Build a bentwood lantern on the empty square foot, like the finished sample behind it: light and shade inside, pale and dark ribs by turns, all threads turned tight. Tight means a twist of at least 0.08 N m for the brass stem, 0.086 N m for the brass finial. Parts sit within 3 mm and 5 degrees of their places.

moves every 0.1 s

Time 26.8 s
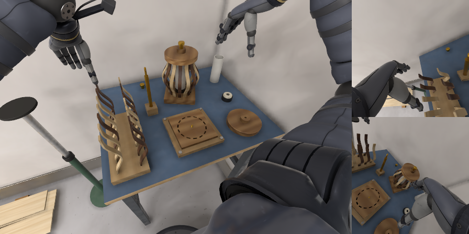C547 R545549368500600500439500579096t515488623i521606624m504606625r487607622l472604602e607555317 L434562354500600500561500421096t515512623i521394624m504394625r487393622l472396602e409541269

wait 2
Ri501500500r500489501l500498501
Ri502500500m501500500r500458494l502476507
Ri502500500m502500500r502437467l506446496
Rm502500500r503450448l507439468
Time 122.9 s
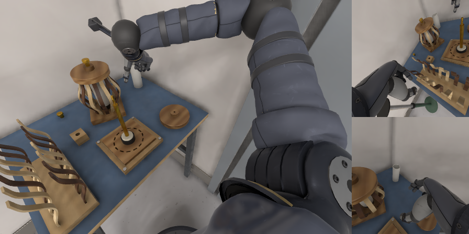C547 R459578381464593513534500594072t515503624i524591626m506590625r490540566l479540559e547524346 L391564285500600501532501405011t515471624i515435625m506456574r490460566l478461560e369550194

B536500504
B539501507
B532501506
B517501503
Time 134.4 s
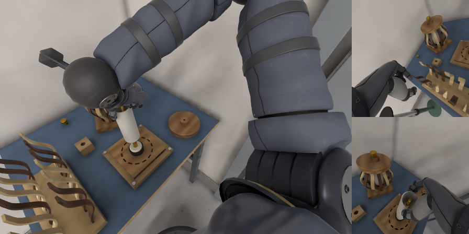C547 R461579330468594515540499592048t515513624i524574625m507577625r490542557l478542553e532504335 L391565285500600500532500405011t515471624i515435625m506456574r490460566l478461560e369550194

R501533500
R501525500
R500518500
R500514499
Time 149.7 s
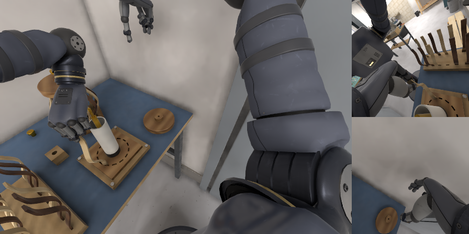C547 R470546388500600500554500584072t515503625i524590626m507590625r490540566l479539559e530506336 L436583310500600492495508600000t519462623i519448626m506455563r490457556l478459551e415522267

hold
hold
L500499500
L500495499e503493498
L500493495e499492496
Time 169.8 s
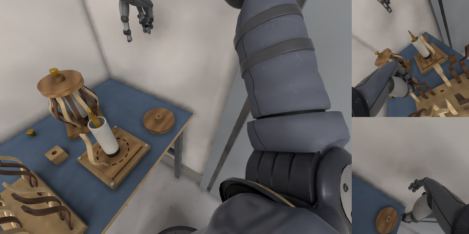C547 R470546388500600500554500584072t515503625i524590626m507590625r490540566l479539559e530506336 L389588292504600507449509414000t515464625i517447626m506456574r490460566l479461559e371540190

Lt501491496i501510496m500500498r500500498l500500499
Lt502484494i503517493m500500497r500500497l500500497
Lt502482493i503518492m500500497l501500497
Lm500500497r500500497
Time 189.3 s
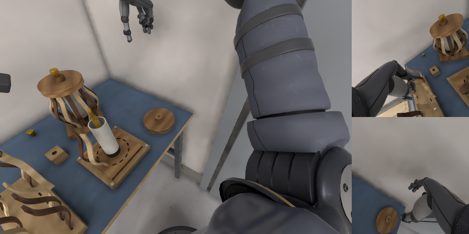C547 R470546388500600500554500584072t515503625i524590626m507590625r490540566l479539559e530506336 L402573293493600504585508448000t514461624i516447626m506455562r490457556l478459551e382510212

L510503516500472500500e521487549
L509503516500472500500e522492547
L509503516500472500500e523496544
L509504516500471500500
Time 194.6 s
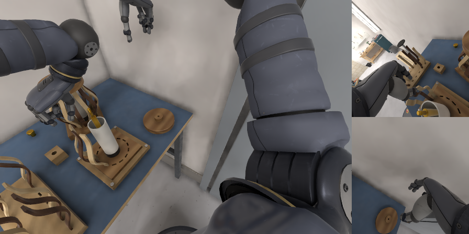C547 R470546388500600500554500584072t515503625i524590626m507590625r490540566l479539559e530506336 L423576319492600496586509551012t515472625i515433625m507457571r490460562l478461556e416517265

L483493490501530499500r500500502
L481498489501534500500m500500502r500500502l501500502
L481498488501534500500i500501500m500500502r500500502l501500501
L482498488500534500500r500500502
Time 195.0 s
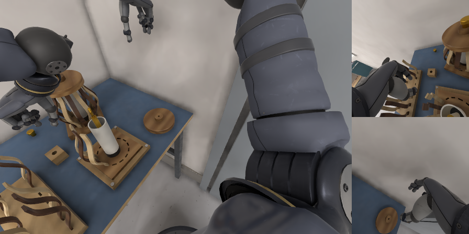C547 R470546388500600500554500584072t515503625i524590626m507590625r490540566l479539559e531506336 L416575315492600500599508509012t515472625i515434625m507457574r490460564l479461559e402512252

L482498489500535500500r500500502l500500501e468495459
L481498490500535499500e468499455
L480498489500534499500e468505452
L480498488500534500500e469511450
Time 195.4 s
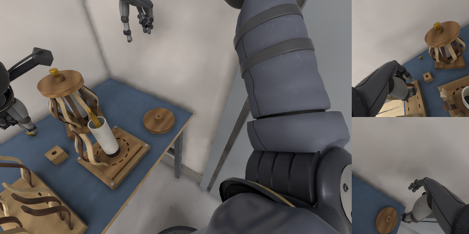C547 R470546388500600500554500584072t515503625i524590626m507590625r490540566l479539559e530506336 L406574310494600504587507452012t515472625i515434625m507456574r490460566l478461559e388512233

L480498489500534500500e471515449
L481499490500535499500e475519450
L481501489500535500500e479522451
L480502489501534500500e483524454
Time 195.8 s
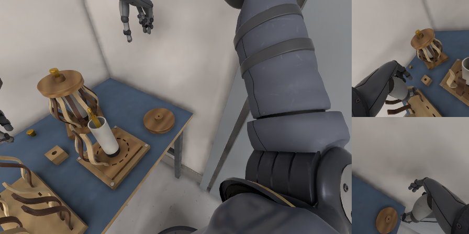C547 R470546388500600500554500584072t515503625i524590626m507590625r490540566l479539559e530506336 L399574307497600506557507418012t515472625i515434625m507456574r490460566l478461559e377519211

L480502489500534500500
L480502489500535500500
L481502490500535500500
L481501490501535500500
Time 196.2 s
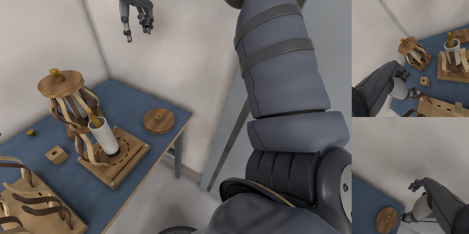C547 R470547388500600500554500584072t515503625i524590626m507590625r490540566l479539559e531506336 L390575301501600507502507400012t515472625i515434625m507456574r490460566l478461559e372530197

L481501490501534500500
L482501491501532501500
L484503492501530501500
L489512494501523500500
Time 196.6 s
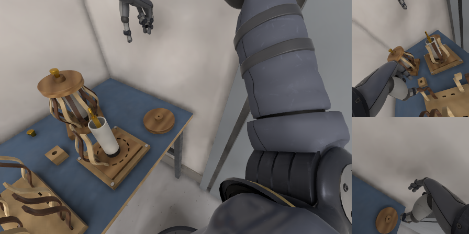C547 R470547388500600500554500584072t515503625i524590626m507590625r490540566l479539559e531506336 L382576298504600508458509410012t515472625i515434625m507456574r490460566l478461559e371538195

L493521496501515500500e498511505
L497524498500507501500e499507502
L499522499e499507501
L501517500e499506501
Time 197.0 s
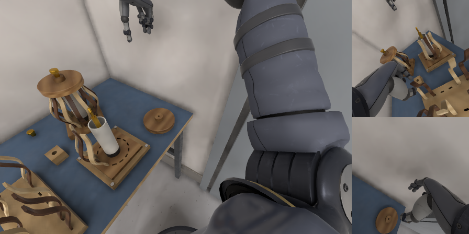C547 R470546388500600500554500584072t515503625i524590626m507590625r490540566l479539559e531506336 L381585297504600507449508414012t515472625i515434625m507456574r490460566l478461559e370542196

L501512500500500500500e500502499
L500506500e500501500
hold
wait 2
Lt500494500i500505500
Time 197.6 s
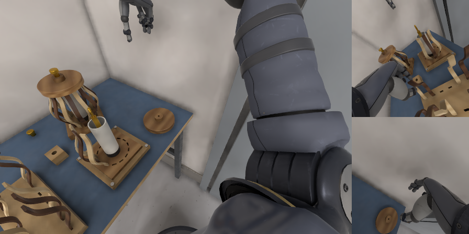C547 R470546388500600500554500584072t515503625i524590626m507590625r490540566l479539559e530506336 L381588297504600507449508414012t515472625i515434625m507456574r490460566l478461559e370543196

hold
Lt500495500i500505500
Lt500495500i501505500
Lt500495500i501505500
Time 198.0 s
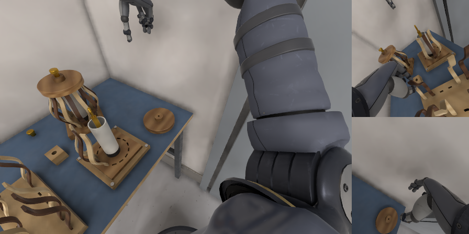C547 R470546388500600500554500584072t515503625i524590626m507590625r490540566l479539559e530506336 L381588297504600507449508414003t515466625i515440626m507456575r490460566l478461559e370543196

Lt500495500i501506500
Lt500495500i500505500
Li500506500
Lt502486494i503514494m500500498r500500499l501500499
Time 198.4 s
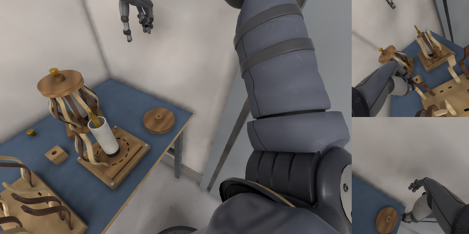C547 R470546388500600500554500584072t515503625i524590626m507590625r490540566l479539559e530506336 L381588297504600507449508414000t515462625i516445626m507456575r490460566l478461559e370543196

Lt504472486i506528485m500500497r500500497l501500497
Lt506461477i508536475m500500497
Li507536476m500500497r500500497l500500497
Lt505463479m500500497r500500497l500500498
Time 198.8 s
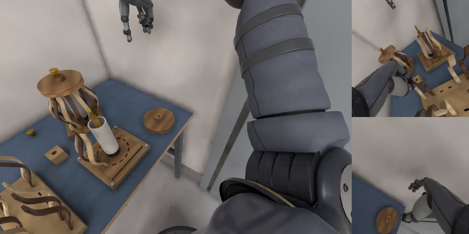C547 R470546388500600500554500584072t515503625i524590626m507590625r490540566l479539559e531506336 L381588297504600507449508414000t515460624i517447625m507456571r490460563l479460556e370543196

L500493500t504468484i506531482m500500497l500500498
L500482500t504472487i506528485m500500497r500500497l501499498
L501473500500499500500t504475488i505525487m500500497l501499498
L502469501500497500500t503477490i504523489m500500497r500499497l500499498
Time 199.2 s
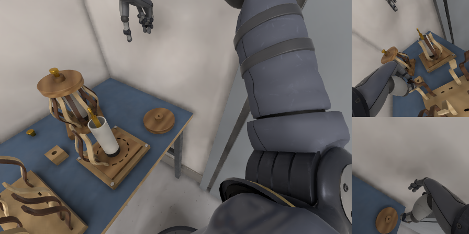C547 R470546388500600500554500584072t515503625i524590626m507590625r490540566l479539559e531506336 L381581297504600507450509414000t515460624i516447625m507456567r490460559l479460554e370541196

L504473504500491500500t503478491i504522490m500500497l500500498
L508483508500482500500t503480491i504521490m500500497l500500498e503484497
L510493510500475500500t503480492i503520491m500499498r499499499l500499499
L511497511500472500500t503481493m500499498l500499499
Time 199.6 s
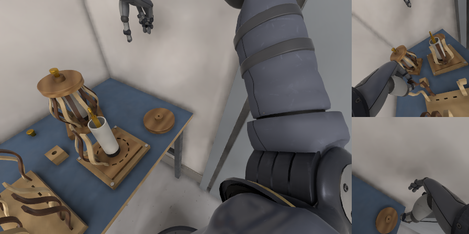C547 R470546388500600500554500584072t515503625i524590626m507590625r490540566l479539559e531506336 L384573300502600508472508404000t514460624i517446626m507456564r490459557l479459552e371535195

L511500511500471500500i503519491r500499499
L510500512500471500500t503482493r500499499
L510500512500472500500
L511500512500472500500t504482493i503518492r500499499e506479519
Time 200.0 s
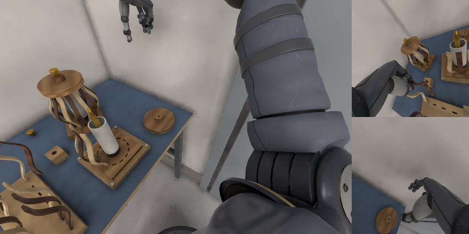C547 R470546388500600500554500584072t515503625i524590626m507590625r490540566l479539559e530506336 L388573305499600508515508401000t514460624i517446625m507455562r490458556l478458551e373528199

L511500512501471500500e508478525
L511500512501471500500e510480530
L511501512500471500500e512482535
L512501513500471500500e514483539
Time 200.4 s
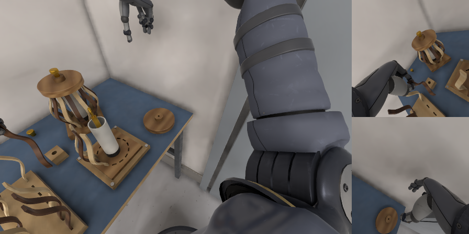C547 R470546388500600500554500584072t515503625i524590626m507590625r490540566l479539559e530506336 L393574310495600507555508417000t514460624i516446625m507455562r490457556l478458551e377519211

L513501513500471500500e517483541
L513502513500472500500
L513503513500472500500
L513503513500471500500
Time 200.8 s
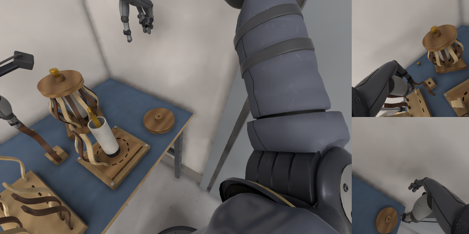C547 R470546388500600500554500584072t515503625i524590626m507590625r490540566l479539559e530506336 L398575316493600505585509447000t514460624i516446625m507455562r490457556l478458551e385514229

L513503513500472500500
L513503513500472500500e528497541
L513503512499472500500e529500539
L513503512499472500500e529505538
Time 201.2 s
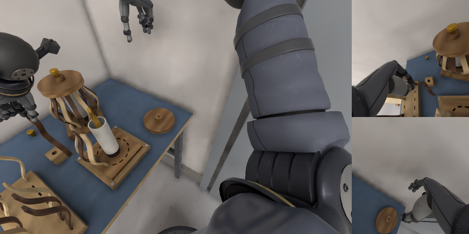C547 R470546388500600500554500584072t515503625i524590626m507590625r490540566l479539559e530506336 L404576321492600501599508488000t514460624i517446625m507455562r490457556l478458551e397513247

L516504512500475500500
L521505511500479501500
L523506508500486501500
L523505505500493500500
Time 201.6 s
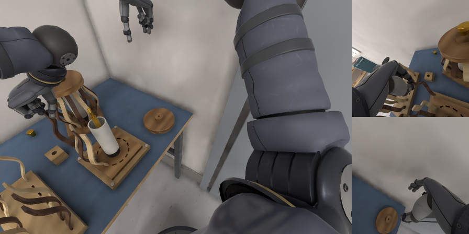C547 R470546388500600500554500584072t515503625i524590626m507590625r490540566l479539559e530506336 L412578325491600498598509519000t514460624i517446625m507455562r490457556l478458551e408517260

L520505502
L514504500t505482493
L508502500
hold
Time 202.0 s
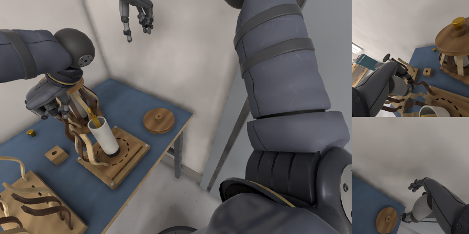C547 R470546388500600500554500584072t515503625i524590626m507590625r490540566l479539559e530506336 L419580326491600498597509521000t514460624i517446625m507455562r490457556l478458551e411518263

L501500500
hold
hold
L500500500
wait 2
L505501501
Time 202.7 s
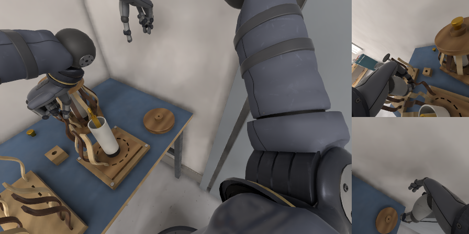C547 R470546388500600500554500584072t515503625i524590626m507590625r490540566l479539559e530506336 L419580326492600498597509521000t515460624i517446625m507455562r490457556l478458551e412518263

L509503502500499500500
L510503502500498500500e503509506
L508503501500498500500e500511505
L504503501e499509504
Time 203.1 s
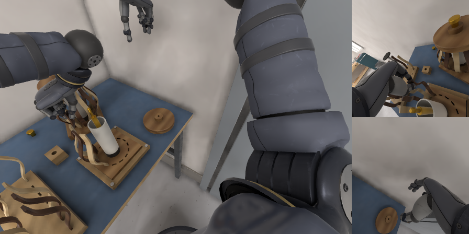C547 R470546388500600500554500584072t515503625i524590626m507590625r490540566l479539559e530506336 L423581327492600498597509523000t515460624i517446625m507455562r490457556l478458551e413521265

L501503500e497508502
L500505500e496509501
L500506499e496509501
hold
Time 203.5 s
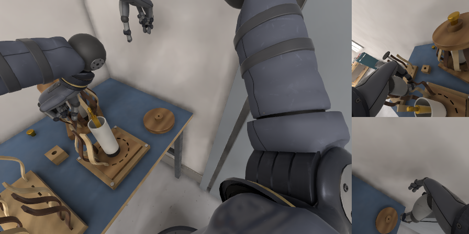C547 R470546388500600500554500584072t515503625i524590626m507590625r490540566l479539559e530506336 L423583327492600498597509523000t515460624i517446625m507455562r490457556l478458551e412525266

hold
L500500500
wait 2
L499504500
L498509500t506482493i503517493e495511501
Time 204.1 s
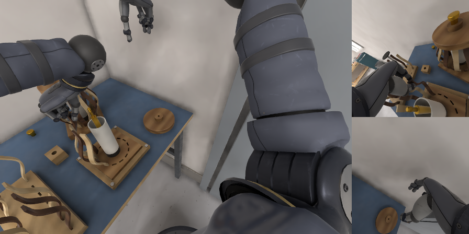C547 R470546388500600500554500584072t515503625i524590626m507590625r490540566l479539559e530506336 L423583327492600498597509523000t515460624i517446625m507455562r490457556l478458551e411525266

L499511499e494515502
L499510500e495512501
Li500519491e498506501
hold
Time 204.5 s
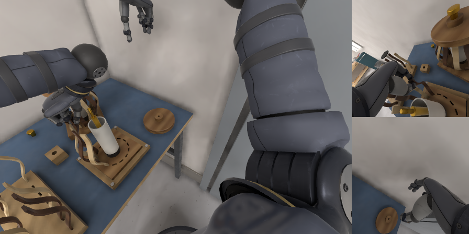C547 R470546388500600500554500584072t515503625i524590626m507590625r490540566l479539559e531506336 L422588327492600498597509523000t518460624i521446626m507455562r490457556l478458551e410530267

hold
L500501500t501482493i497520491
hold
hold
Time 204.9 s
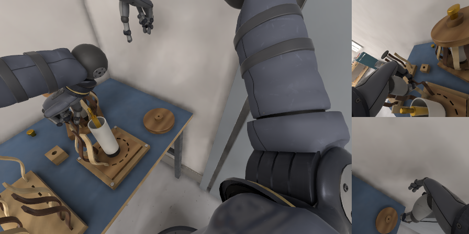C547 R470546388500600500554500584072t515503625i524590626m507590625r490540566l479539559e530506336 L422588327492600498597509523000t516460624i518446626m507455562r490457556l478458551e410530267

Lt503491497i501510496
Lt503500500i504501500
Lt503502500i504499500
Lt502503500i502498500
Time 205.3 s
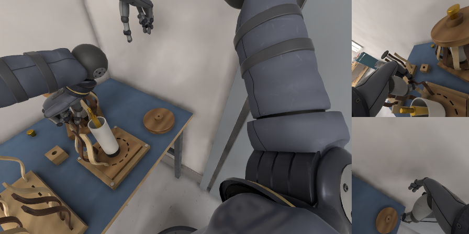C547 R470546388500600500554500584072t515503625i524590626m507590625r490540566l479539559e530506336 L422588327492600498597509523000t518462625i521445626m507455562r490457556l478458551e409530267

Lt500503500i501497500
L500498500t499507500i499492500m500501503r500501502l500501501
L500487499t498508500i497491500m500502507r500503503l501503503
L500476499m500501509r500502506l500502505
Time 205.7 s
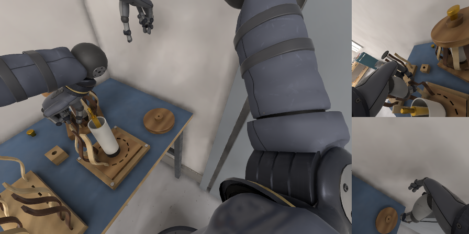C547 R470546388500600500554500584072t515503625i524590626m507590625r490540566l479539559e530506336 L422586327492600498597509523006t517468625i520438626m507456566r490459558l478460552e410529267

L498472497500504500500t498503500i496497500r500501504e501475491
L495473493500509500500m500499505r500500503l500500502e499464483
L489480486501517500500i497500500r500500502l500499503e486466472
L483490479500526499500r500500502e470477462
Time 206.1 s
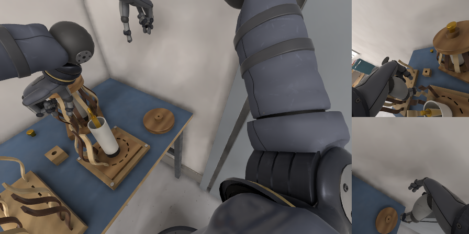C547 R470547388500600500554500584072t515503625i524590626m507590625r490540566l479539559e530506336 L420575324491600500599509509011t515471625i516434626m507456573r490460562l478461556e407517259

L479496475500531499500r500500502l501500502e460487454
L477498473500533500500r500500502e458494449
L478498473500534500500r500500502l500500501e458502444
L479497473500533499500l500500501e459512440
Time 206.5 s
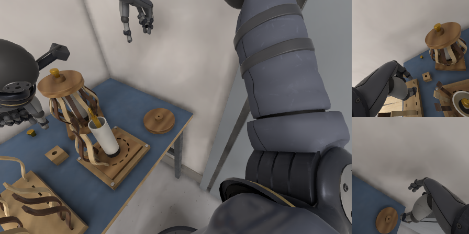C547 R470547388500600500554500584072t515503625i524590626m507590625r490540566l479539559e531506336 L411574313492600503591508461011t515472625i515435626m507456574r490460565l479461559e390514238

L479497473500533499500
L478498472500533500500
L478499472500534500500
L478499472500534500500
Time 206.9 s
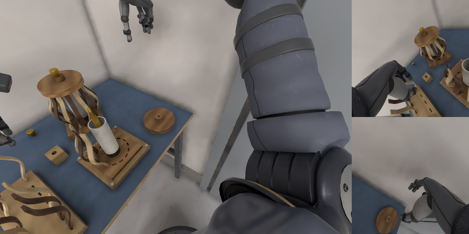C547 R470546388500600500554500584072t515503625i524590626m507590625r490540566l479539559e530506336 L402573303495600506566508425011t515472625i515435626m507456574r490460566l479461559e375523209

L477500472500533500500e490526437
L477502473500533500500e496525443
L478503473500534500500
L478503474500534500500
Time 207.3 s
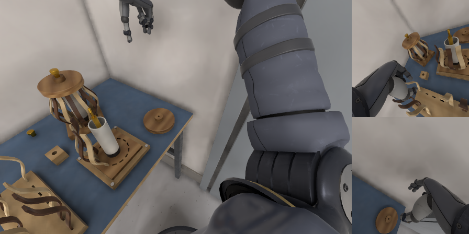C547 R470546388500600500554500584072t515503625i524590626m507590625r490540566l479539559e530506336 L391574290499600508515508401011t515472625i515435626m507456574r490460566l479461559e373535185

L478502474500534500500
L478502475500533500500
L480503477500531500500
L484506480500527500500
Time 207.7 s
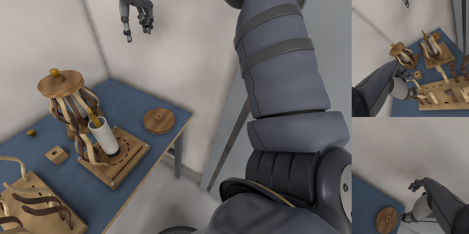C547 R470547388500600500554500584072t515503625i524590626m507590625r490540566l479539559e531506336 L382575279503600508467509406011t515472625i515435626m507456574r490460566l479461559e374542175

L489514486500519500500
L494522492500511501500
L498524496500505501500
L500522499500502500500
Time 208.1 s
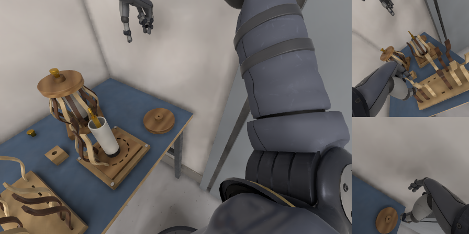C547 R470547388500600500554500584072t515503625i524590626m507590625r490540566l479539559e531506336 L379583274504600508449509414011t515472625i515435626m507456574r490460566l479461559e374546174

L500517500
L500512500e500500501
Le500498501
hold
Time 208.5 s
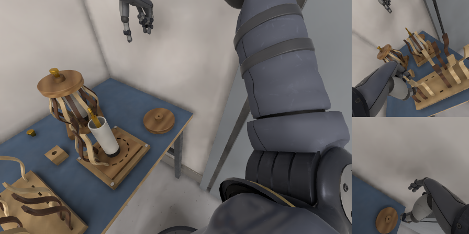C547 R470546388500600500554500584072t515503625i524590626m507590625r490540566l479539559e531506336 L379588274505600508449509414011t515472625i515435626m507456574r490460566l479461559e374546174

L501500500
hold
hold
hold
Lt500494500i501507500
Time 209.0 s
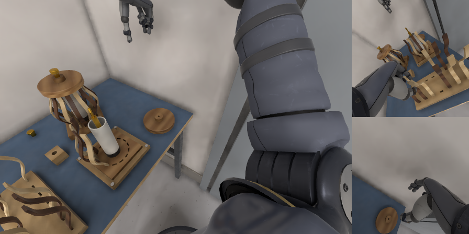C547 R470546388500600500554500584072t515503625i524590626m507590625r490540566l479539559e531506336 L379588274505600508449509414011t515471625i515435626m507456574r490460566l479461559e374546174

hold
Lt500494500i501508500
Lt500495500i501508500
Lt500495500i501507499
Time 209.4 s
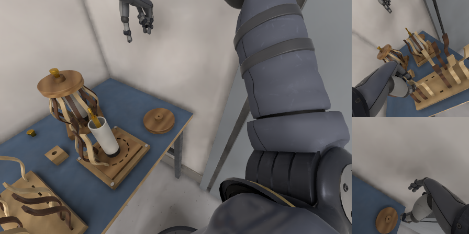C547 R470546388500600500554500584072t515503625i524590626m507590625r490540566l479539559e531506336 L379588274505600508449509414000t515464625i517445626m507456574r490460566l479461559e374546174

Lt499495500i500506499
Lt500498499
Lt502484494i503518493m499500499r500500499l500500499
Lt504470485i507532483m500500497r500500497l500500497
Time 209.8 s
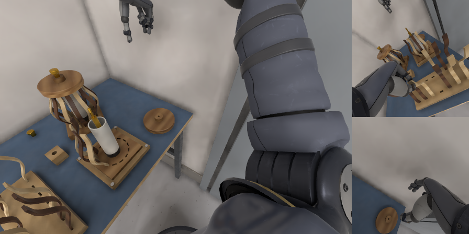C547 R470546388500600500554500584072t515503625i524590626m507590625r490540566l479539559e530506336 L379588274504600508449509414000t516462625i518448626m506456573r490460565l478461559e374546174

Lt505461478i508539475l501500497
Li507537475m500500497r500500497
L500493500t505467483i507533481m500500497r500500497l501499498
L500483500t504471486i506530484m500500497l500500498
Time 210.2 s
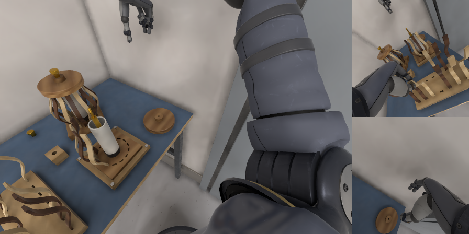C547 R470546388500600500554500584072t515503625i524590626m507590625r490540566l479539559e531506336 L379586274505600508449509414000t515461624i517448626m506456569r490460561l479460555e374546174

L500474500t503474488i505527486m500500497r500500497l500500498
L501471501500499500500t504476490i505525488m500500497l500500498
L503474507500494500500t504478491i505524489m500500497r500499497l500499498
L507482516500486500500t504479491i504523489m500500497l500499498
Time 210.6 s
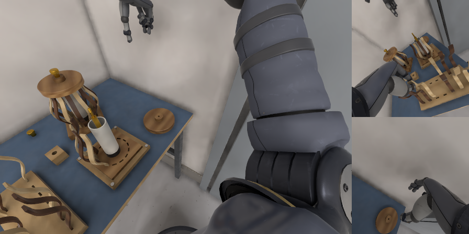C547 R470546388500600500554500584072t515503625i524590626m507590625r490540566l479539559e530506336 L379576276504600508452509413000t514461624i516448626m506456566r491460558l479460553e373544175

L511489524499480500500i504522490m500500497l500499498e499486509
L513496529499476500500t504480492m500499498r499499499e498485514
L514499532500474500500i504520491l500499499e497487519
L514500532501473500500t504480492i503520491r499499499e498484524
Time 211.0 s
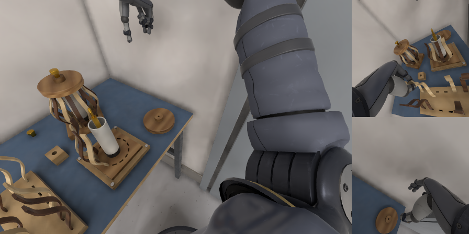C547 R470546388500600500554500584072t515503625i524590626m507590625r490540566l479539559e530506336 L384573288502600508485508401000t514462624i516448626m506455563r490459557l478459551e372538182

L514500532501473501500
L514500533500473501500t504481493r500498499
L515500534500473500500
L515501534501473500500
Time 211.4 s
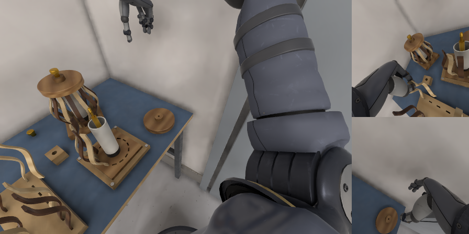C547 R470546388500600500554500584072t515503625i524590626m507590625r490540566l479539559e530506336 L391573304498600508530508405000t515462624i517448626m506455563r490457556l478458551e373529197

L515502533501473500500i503519492
L516502533500473500500e514479554
L517503533500473501500e519480557
L517503532500473501500e523485557
